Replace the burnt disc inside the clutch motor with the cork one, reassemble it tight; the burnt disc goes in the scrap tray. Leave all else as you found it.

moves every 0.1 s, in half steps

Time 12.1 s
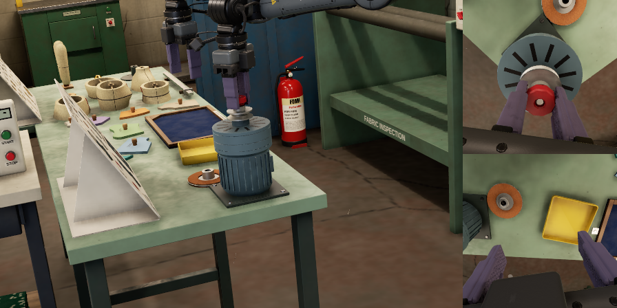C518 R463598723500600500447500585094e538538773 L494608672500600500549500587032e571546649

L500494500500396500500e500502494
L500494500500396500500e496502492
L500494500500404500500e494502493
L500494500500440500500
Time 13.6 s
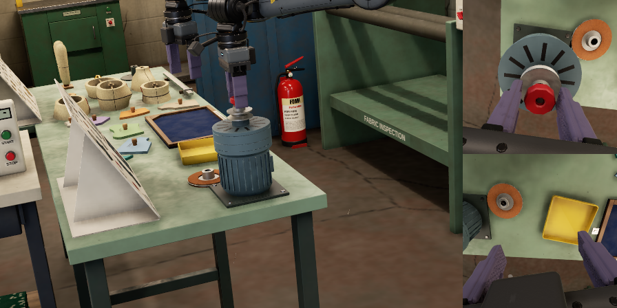C518 R462598723500600500447500585094e537538773 L494607671500600500477500597044e570545649

L500504500500550500500
L500502500500580500500
L503500499500600500500
L503500499500606500500
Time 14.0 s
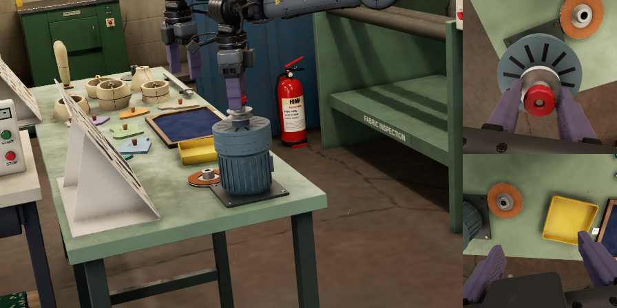C518 R462598723500600500447500585094e537538773 L494608672500600500533500595044e574546648

L500500500499604502500
L500500500502604501500
L500500500502606501500
L500500500499606502500
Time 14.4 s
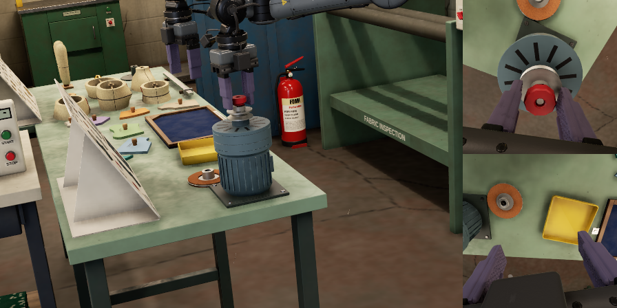C518 R462598723500600500447500585094e537538773 L494608671500600500591500541044e578545647

L500500500500606500500
L500498500500604500500
L499498502500604500500
L500500500500606500500
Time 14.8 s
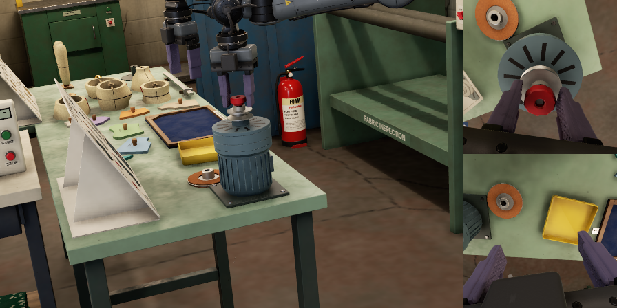C518 R463598723500600500447500585094e537538773 L494608672500600500592500461044e580545646

L498500499500606500500
L500500500500604500500
L500500500500604500500
L500500500500604500500
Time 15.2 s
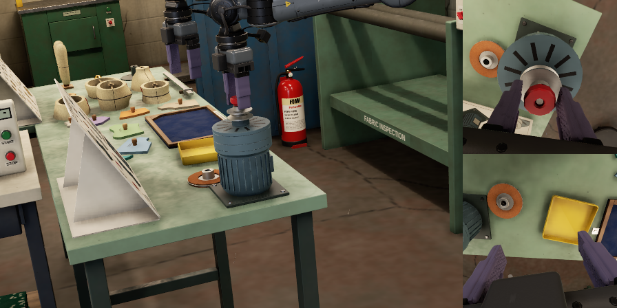C518 R463598723500600500447500585094e537538773 L494608671500600500535500406044e581545647

L500500500500606500500
L500500500500606500500
L500500500500606500500
L500500500500604500500
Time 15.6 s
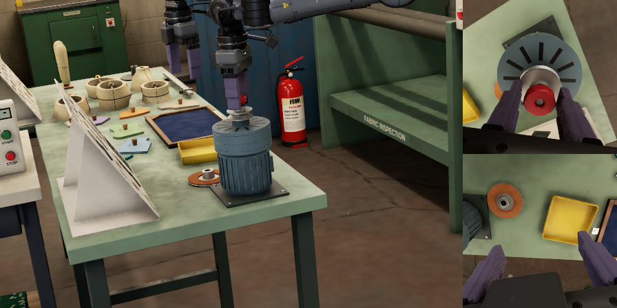C518 R463598723500600500447500585094e537538773 L494608671499600500455500411044e580545648

L500500500500604500500
L500500500500606500500e475502510
L500500500500606500500
L500500500500604500500
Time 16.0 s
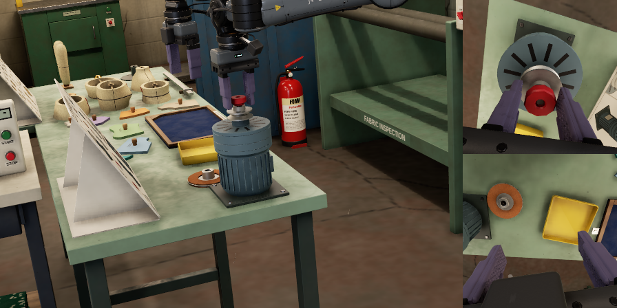C518 R462598723500600500447500585094e537538773 L494608671499600500404499472044e575546649

L500500500498604499500
L500500500498606499500e483500506
L498500499500606500500e492500505
L501500503500604500500e499500504
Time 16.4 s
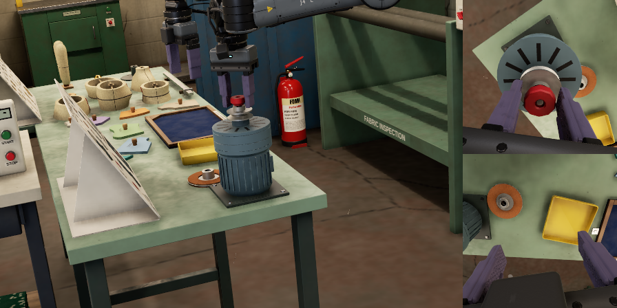C518 R462598723500600500447500585094e537538773 L494608671500600500414500551044e571546650

L499500502500604500500e502500501
L500500500500606500500e500500500
L500500500500582500500
L500500500500538500500
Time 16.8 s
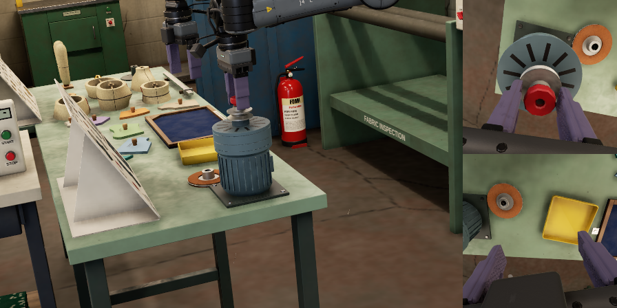C518 R463598723500600500447500585094e537538773 L494608672500600500471500596044e570546650

hold
hold
L501500498500500500460
L500500500500500500460
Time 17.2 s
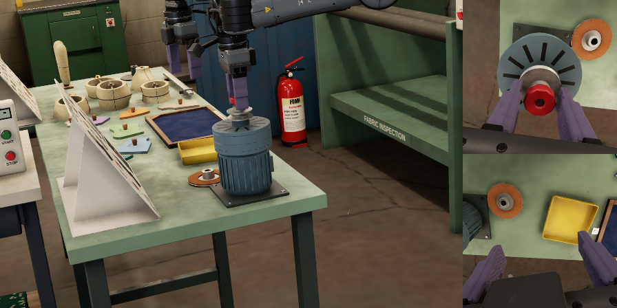C518 R462598723500600500447500585094e537538773 L494608671500600500475500597044e570545650

L500500500500500500460
hold
L500500500500498500490
L500500500500500500490
